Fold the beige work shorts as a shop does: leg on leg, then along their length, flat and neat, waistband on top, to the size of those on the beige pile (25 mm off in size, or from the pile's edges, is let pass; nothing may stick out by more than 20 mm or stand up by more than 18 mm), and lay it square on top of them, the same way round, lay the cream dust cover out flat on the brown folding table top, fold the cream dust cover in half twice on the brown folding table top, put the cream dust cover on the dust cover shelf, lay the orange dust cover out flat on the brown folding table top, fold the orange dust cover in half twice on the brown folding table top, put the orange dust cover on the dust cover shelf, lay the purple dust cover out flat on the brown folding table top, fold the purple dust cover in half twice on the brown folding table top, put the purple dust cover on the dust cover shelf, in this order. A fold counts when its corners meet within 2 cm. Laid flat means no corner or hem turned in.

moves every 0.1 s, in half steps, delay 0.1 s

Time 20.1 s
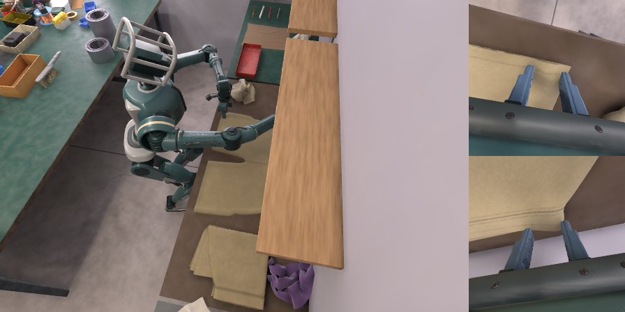C559 R592781442557582490519499598040e499726406 L489785491500600499519501598034e466735562

L499506494500500500497
hold
L497506495501500502497
L499506494
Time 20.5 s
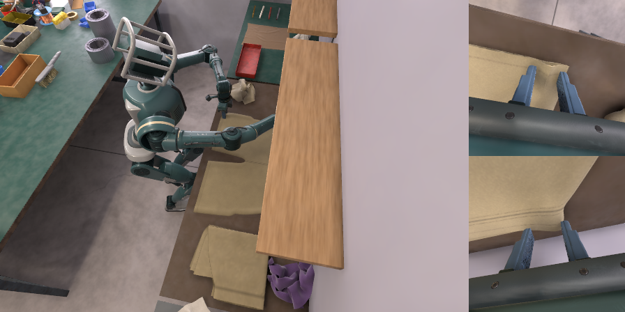C559 R592781442557582490519499598040e499726406 L488785490500600499519500598029e467735561

L499506494500500500497
hold
L498506497500500500497
hold
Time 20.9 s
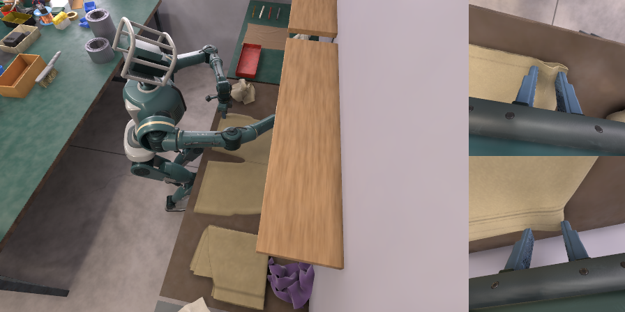C559 R592781442557582490519499598040e499726406 L488785489500600500519500598024e467735561

L499504498500500500497
hold
L500506500500500500497
hold
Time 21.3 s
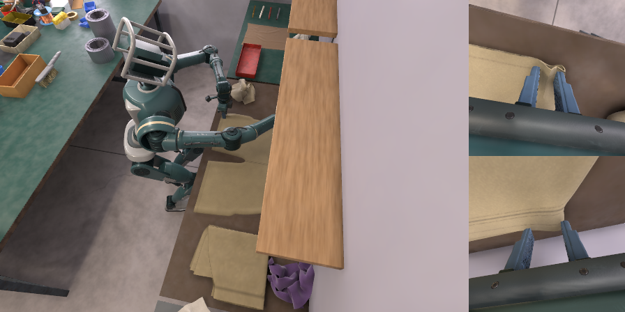C559 R592781442557582490519499598040e499726406 L488785489500600500519500598020e467735561

L498506501501500502497
hold
L498506501500500500497
hold
